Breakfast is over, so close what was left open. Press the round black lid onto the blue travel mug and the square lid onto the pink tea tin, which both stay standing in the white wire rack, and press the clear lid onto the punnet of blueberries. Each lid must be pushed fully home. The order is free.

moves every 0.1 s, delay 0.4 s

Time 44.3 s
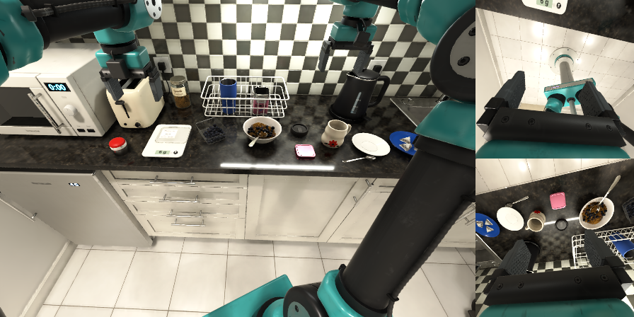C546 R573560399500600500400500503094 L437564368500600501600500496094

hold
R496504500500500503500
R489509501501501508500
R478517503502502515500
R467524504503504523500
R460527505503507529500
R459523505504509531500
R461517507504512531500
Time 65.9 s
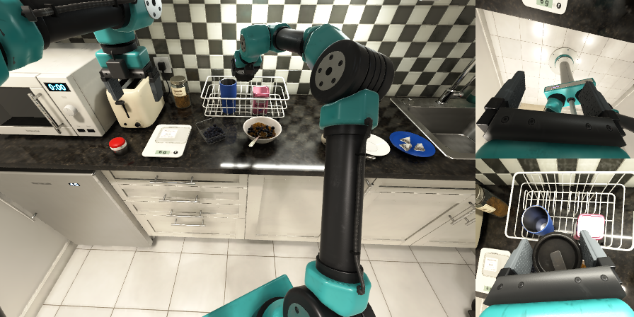C546 R502585462484574566597500523080 L437564368500600501600500496094

hold
hold
hold
R497502505501500499500
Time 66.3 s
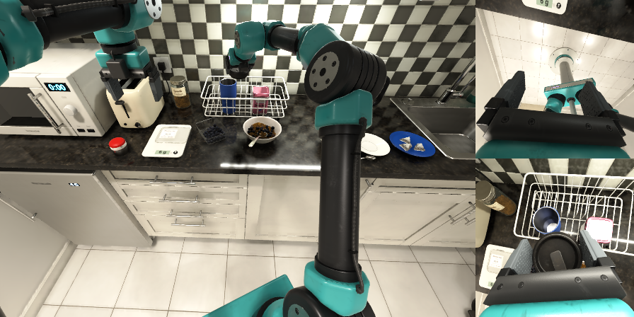C546 R498584462482573565596500527080 L437564368500600501600500496094

R492505511504500498500
R486510520507501496500
R482512527510501494500
R479514531511500494500
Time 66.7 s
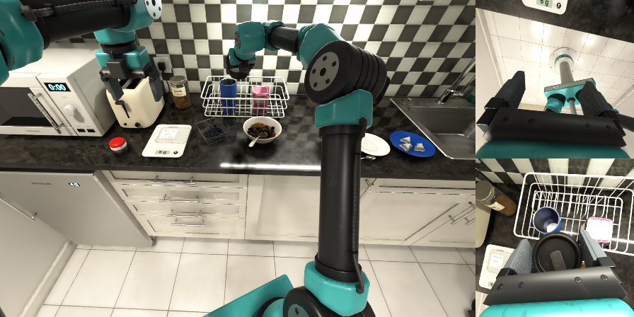C546 R498584462482573566596500527080 L437564368500600501600500496094

R480514530511500494500
R484515525508500495500
R490512517505500497500
R496509510503500499500
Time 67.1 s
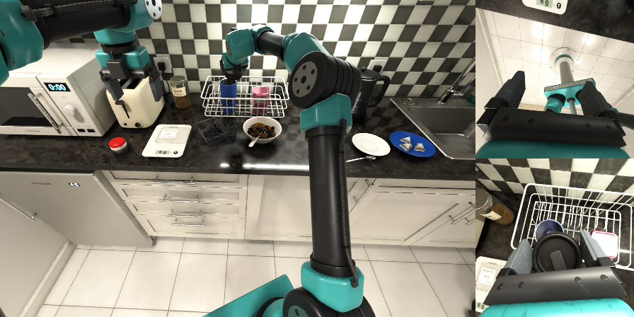C546 R491588471487567573596491526080 L437564368500600501600500496094

R498507504
R500507501
R500509500
R500507499
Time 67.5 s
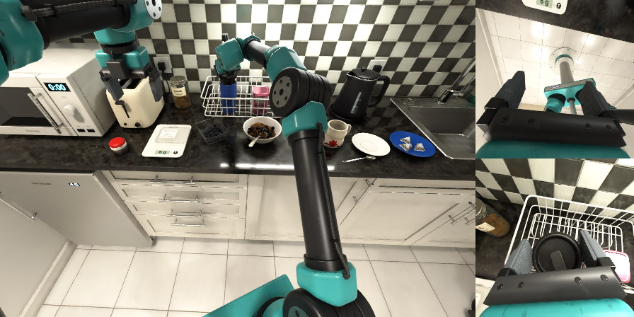C546 R485594481490559580595482525080 L437564368500600501600500496094

R498504497
R497502496499500500500
R498501496497500501500
R499503498492500504500
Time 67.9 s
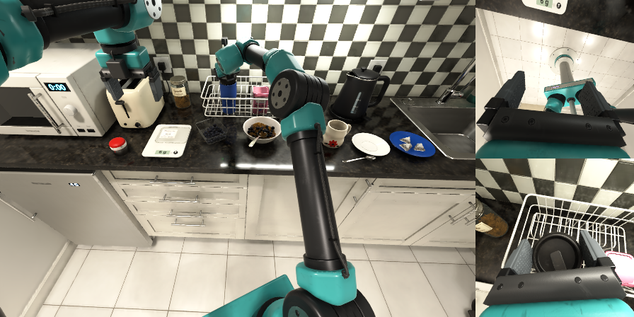C546 R485597481490559580595482524080 L437564368500600501600500496094

R500505500489500507500
R501507501487500508500
R501505502487500508500
R501504503492500505500
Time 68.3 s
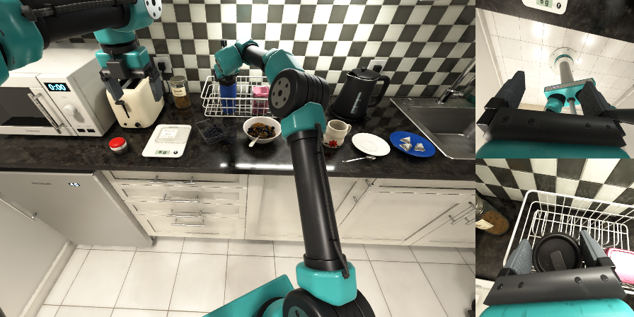C546 R484598480490561578596484525080 L437564368500600501600500496094

R501502503
R501500501
hold
R500500500
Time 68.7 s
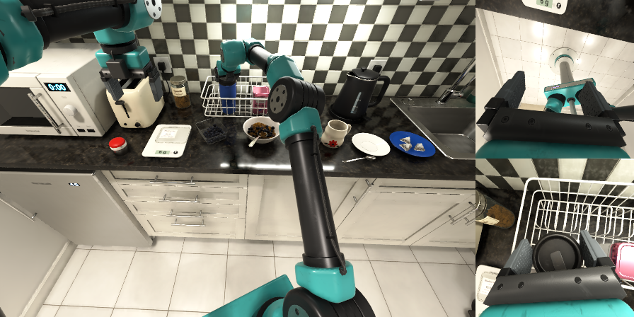C546 R485601481482573566596500526080 L437564368500600501600500496094

hold
hold
R500504500
R500508500
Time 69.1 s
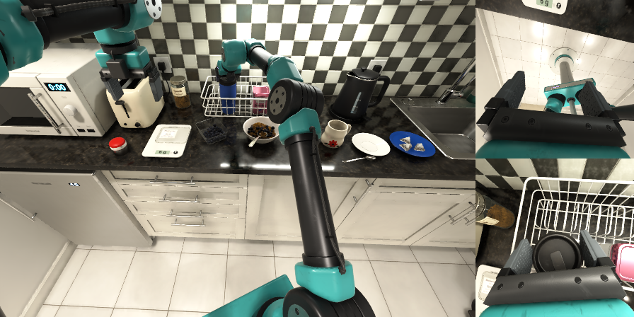C546 R485601481482573566596500526080 L437564368500600501600500496094

R500511500
R500515500
R500518500
R499520500
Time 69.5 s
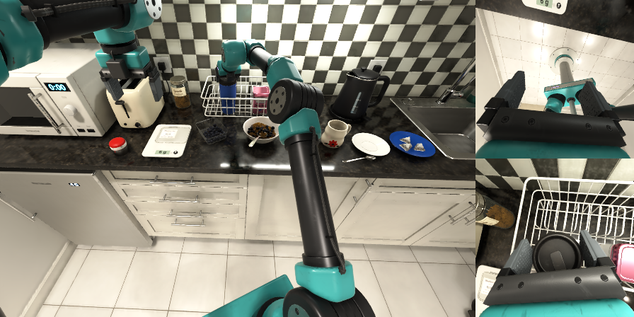C546 R485601481482573566597500526080 L437564368500600501600500496094

R499521501
hold
R499522501
R499521501
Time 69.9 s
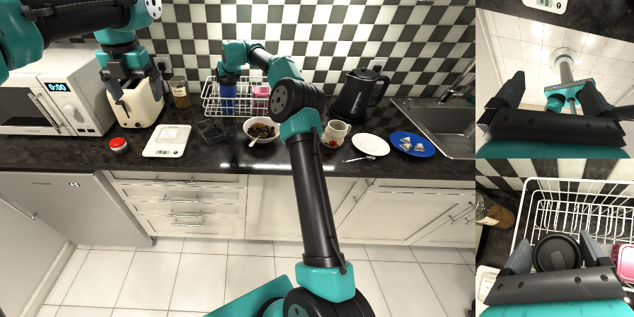C546 R485601481482572567597500526080 L437564368500600501600500496094

R499515501
R499510501
R499506501
R500503501
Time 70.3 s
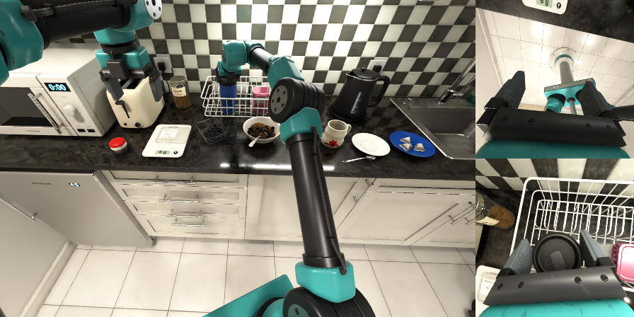C546 R485601481482572567597500526080 L437564368500600501600500496094

R500503500
hold
hold
hold
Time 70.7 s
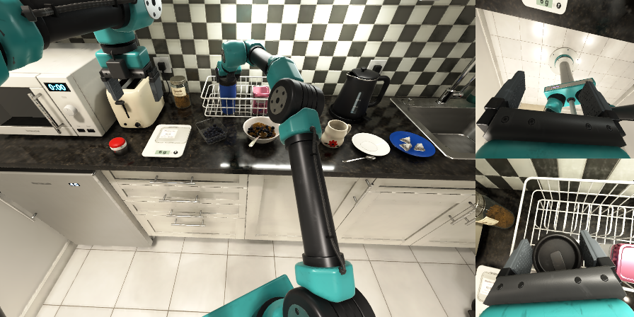C546 R485601481482573566597500526080 L437564368500600501600500496094

hold
R500502500499500500514
R500501500
R500499500
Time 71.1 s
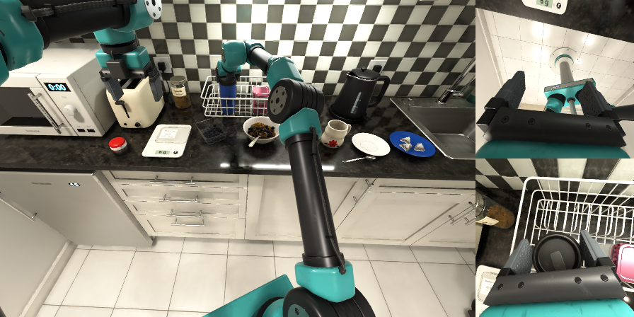C546 R485601481482573566596500526080 L437564368500600501600500496094

R500495498
R501490494
R503485489 L500501501
R506481479 L500504507
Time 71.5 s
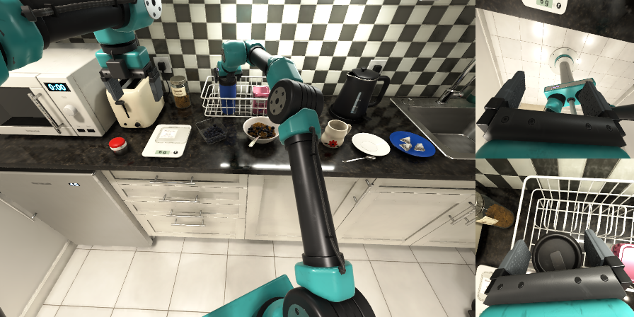C546 R485602481482574565596500526094 L437564368500600501600500496094

R509479469 L499509515501500500500
R513480462 L498518527503500500500
R518484460500501500500 L497526538504500499500
R530488468499503500500 L497533544504500499500
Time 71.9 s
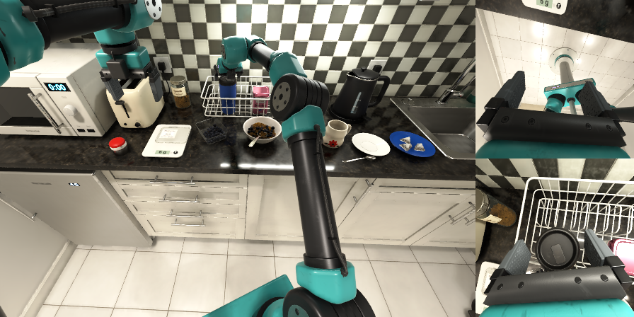C546 R486597478482573565597500526094 L437565369500600501600500496094

R541493480499505500500 L495535545504500500500
R551497492499508500500 L494537545504500500500
R558498499500510500500 L494539544505500500500
R561500501500510500500 L493541542505499500500
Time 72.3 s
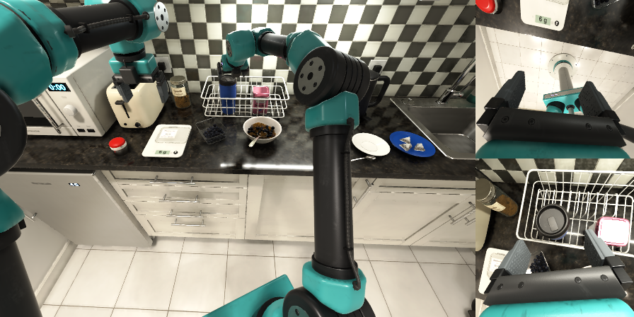C546 R493589461483573566597500525094 L436573382501600505600499496094

R561499498500510500500 L492542540505500500500
R560499496500510500500 L491543538505500500500
R561498494500510500500 L491545537505500501500
R556499492499510499500 L491543533504500501500
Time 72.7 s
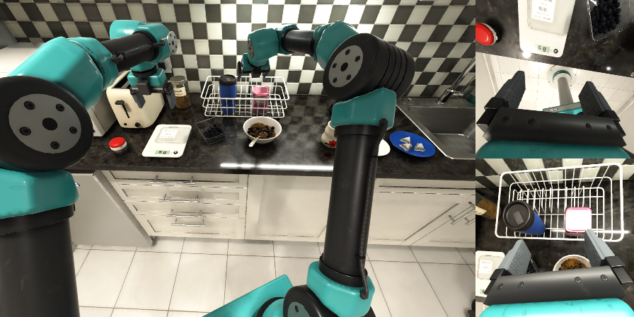C546 R516588458491573567599501513094 L433590401501599511600499496094

R551498492500509499500 L492540529504500500500
R540498493500507500500 L493531522503500500500
R525500494500505500500 L496519513502500500500
R511500497 L498509506
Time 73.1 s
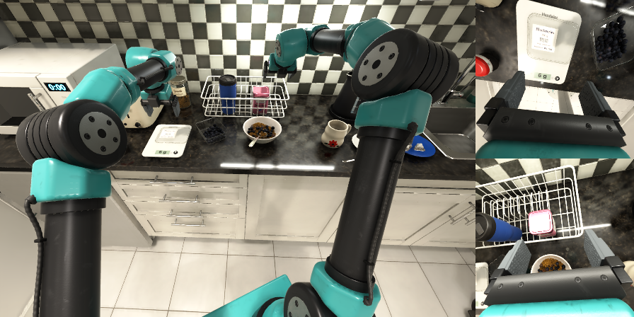C546 R542587456501573568600501498094 L429609417501599517600500496094

hold
hold
hold
hold
